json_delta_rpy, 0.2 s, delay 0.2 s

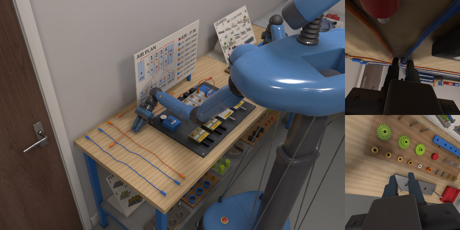R 693 -331 240, 34 -9 -94, 84 -42 34, 24. L 457 587 18, -38 67 -64, -87 -50 0, 18. Base. Camera -837 858 1279, 70 -26 -66, -34 -94 2

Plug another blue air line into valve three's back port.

{"left": {"grip": 0.00}}
